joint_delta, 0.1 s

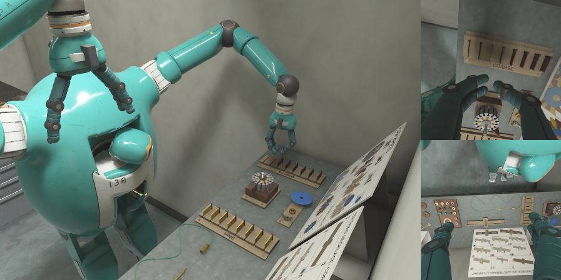R joints 119 63 -45 114 135 -115 5, 270 -140 436, 0 1 -100, 0 100 1, 126, tips 0 -75 146, 12 74 147, -12 74 147. L joints -51 121 41 101 -69 63 24, 371 469 109, -2 -1 -100, 99 13 -2, 8, tips 0 13 146, 12 -12 146, -12 -12 147. Torso joints 473. Base. Camera 742 -399 660, -54 69 -48, 79 61 -2

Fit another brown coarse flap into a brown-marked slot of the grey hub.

R499500500500499500499500 L492510428472512436379499t500500500i500500500m500500500 B500500500
